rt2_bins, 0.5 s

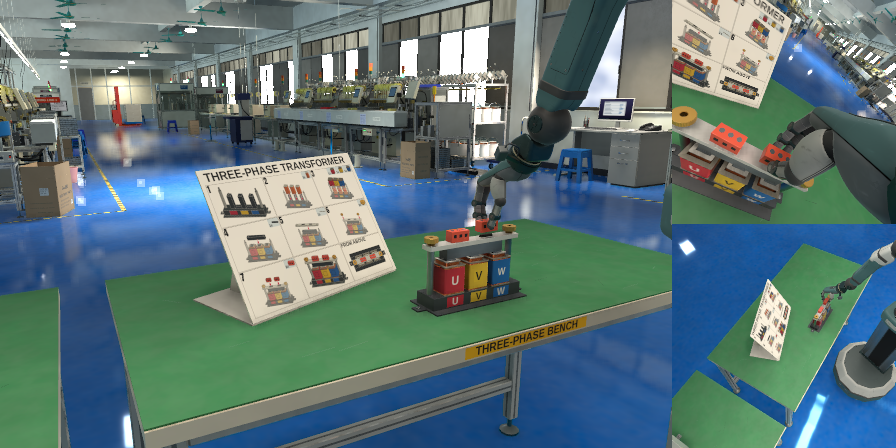R 257 -434 164, 14 2 -99, 20 -98 0, 15, tips 16 31 124, 25 59 125, 6 62 124. Base. Camera 689 616 416, -11 -97 -23, -99 11 -1

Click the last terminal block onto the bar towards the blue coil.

0 129 127 121 128 128 128 254 128 128 128 127 128 127 128 128 128 128 128 128
